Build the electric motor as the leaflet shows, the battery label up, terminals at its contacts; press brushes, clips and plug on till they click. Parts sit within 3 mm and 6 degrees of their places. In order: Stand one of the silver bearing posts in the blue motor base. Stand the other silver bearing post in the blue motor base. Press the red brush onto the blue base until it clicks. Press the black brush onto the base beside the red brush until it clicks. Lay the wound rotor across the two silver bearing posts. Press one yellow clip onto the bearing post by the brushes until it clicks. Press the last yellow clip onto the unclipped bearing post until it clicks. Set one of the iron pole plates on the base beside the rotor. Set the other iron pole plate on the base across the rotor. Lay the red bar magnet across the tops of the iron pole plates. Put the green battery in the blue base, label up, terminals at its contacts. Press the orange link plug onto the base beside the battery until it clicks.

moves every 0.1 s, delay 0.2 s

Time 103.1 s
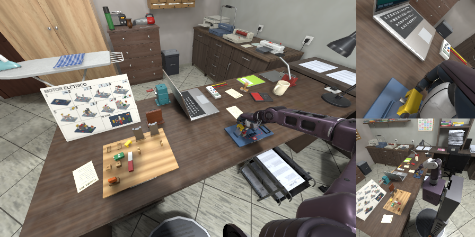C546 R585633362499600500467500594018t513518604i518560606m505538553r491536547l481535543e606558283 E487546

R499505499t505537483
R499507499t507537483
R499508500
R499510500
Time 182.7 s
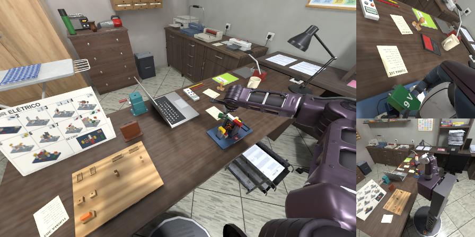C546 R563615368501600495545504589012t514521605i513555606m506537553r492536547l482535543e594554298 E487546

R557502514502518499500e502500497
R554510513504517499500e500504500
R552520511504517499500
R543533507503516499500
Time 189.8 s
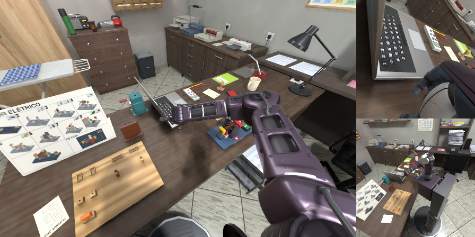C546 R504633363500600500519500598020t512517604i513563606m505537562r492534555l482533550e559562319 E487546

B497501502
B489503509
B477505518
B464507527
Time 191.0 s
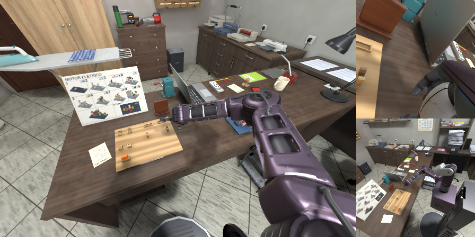C546 R504633363500600500519500598020t512517604i513563606m505537562r492534555l482533550e559562319 E487546

B459509532
B471506523
B483504513
hold
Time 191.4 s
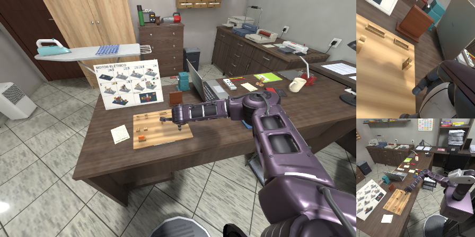C546 R504632363500600500519500598020t512517604i513563606m505537562r492534555l482533550e559563320 E487546

hold
hold
hold
hold
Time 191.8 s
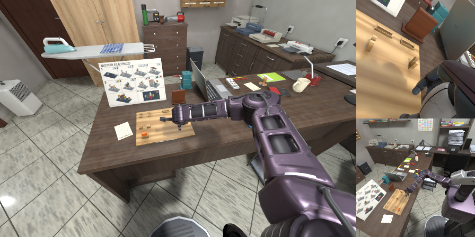C546 R504633363500600500519500598020t512517604i513563606m505537562r492534555l482533550e559562318 E487546

R490498497500499500500t500504500i500495500
R480498497500497500500i500494499
R466496496500494500500t500504500i500496499
R456494495501491500500t501505499i501494499
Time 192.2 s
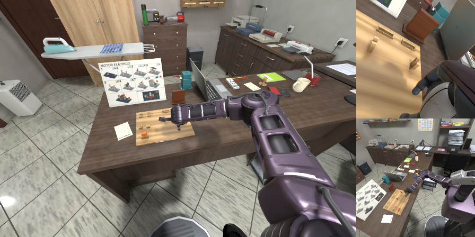C546 R500632362500600500518501598016t513519604i513559606m505537562r492534555l482533550e556563319 E487546

R448492494501488500500t500499500i500501500e465498505
R444491494500485500500t500504499i500495499r500500499e462495504
R443490494500484500500t500499500i500502500r499500500e462496502
R442492493500484500500e459499500
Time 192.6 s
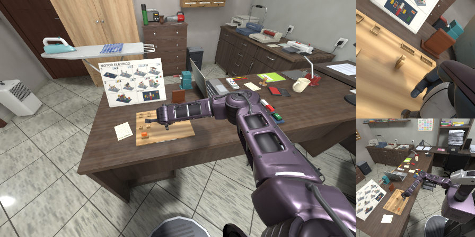C546 R481630361500600500502500600012t513521604i513556605m505537562r492534555l482533550e543563321 E487546

R445494493501486500500t500498501i500503501e462501497
R450497493501488500500e461504496
R462504494501491500500e470507495
R474511496500494501500r501500500e479509495
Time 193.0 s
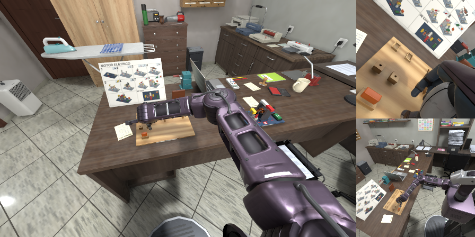C546 R460628358501600500482500598014t513521604i513558605m505537562r491534555l482533550e527563320 E487546

R488515498
R496515499
R500510499501500500500
hold
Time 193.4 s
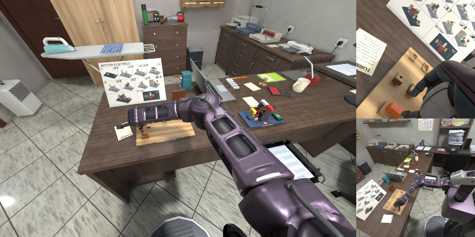C546 R453633357500600500477500597014t513521605i513558605m505537562r492534555l482533550e521567318 E487546

hold
hold
R500506500
R500512501
R500517500
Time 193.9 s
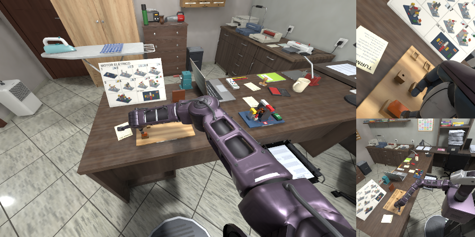C546 R453634357500600500477500597014t513521605i513558605m505537562r492534555l482533550e521568318 E487546

R500516499
R500515499
R500512499500501500500
R500507499
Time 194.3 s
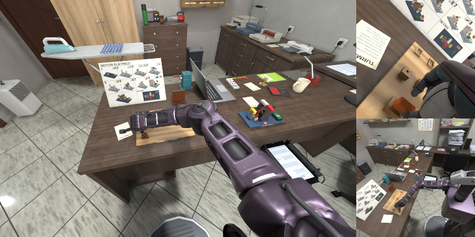C546 R453641358500600500477500597014t513521605i513558605m505537562r492534555l482533550e520572317 E487546

R500502499500500500500
hold
R500499499
hold
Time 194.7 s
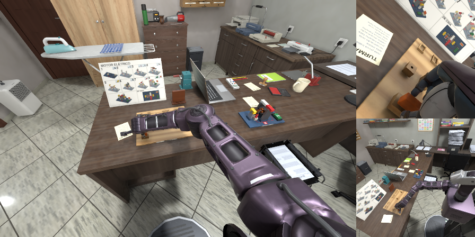C546 R453643358500600500478500597014t513521605i513558605m505537562r492534555l482533550e519574317 E487546

Rt500506500i500495500
hold
Rt500506500i500495500
Rt500505500i500494500
Rt500505500i500494500
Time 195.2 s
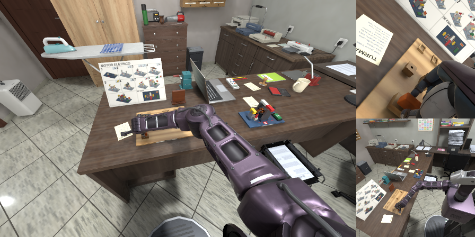C546 R453643358500600500477500597007t513525605i513554606m505537562r492534555l482533550e519574317 E487546

Rt500505500i501494500
Rt500502499i500497499
Rt500506497i501493497r500500499
Rt501511496i502489496m500500497r500500497l500500498
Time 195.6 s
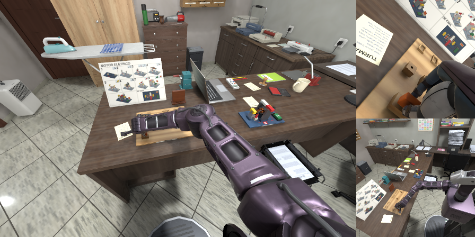C546 R453643358500600500477500597002t513529605i513550606m505537562r492534555l482533550e519574317 E487546

Rt501513495i502488495
R499495499i502489496l501500498
R499488499m500500497r499500498l501500498
R501481499r499500498
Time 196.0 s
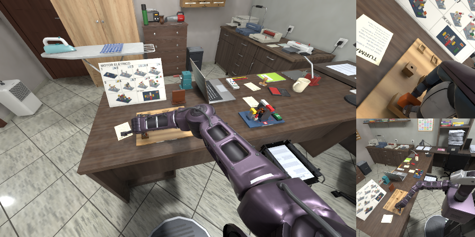C546 R453643358500600500477500597001t513529604i513549605m505537560r492534553l482533548e519573317 E487546

R503479499m500500497r500500498l500500498e506485505
R509483501e512485505
R520489503m500500498r500500498l500500498e521489506
R534494505500499500500e533492507
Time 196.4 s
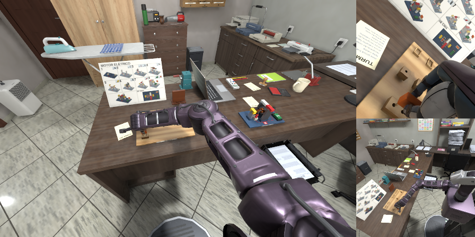C546 R454636358500600500477500597001t513530604i514549605m505537557r492534551l483533546e522568318 E487546

R545496506t502512497m500500498r500500498l500501498e544492506
R552497507500498500500e549492504
R553498508e551493500
R555499508499498500500t502512496m500501498r500501499l500501499e550494497
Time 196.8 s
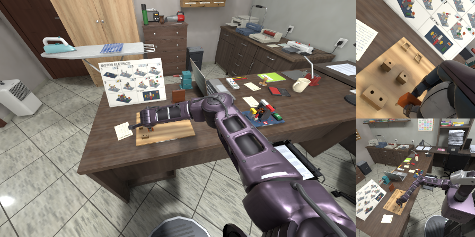C546 R468634360500600501476499597001t513529604i514549605m505537555r492534549l482533544e538565321 E487546

R554498508499498500500e548492494
R555499508500498499500
R554499508500498499500
R553499508500498500500r499501499l500501500
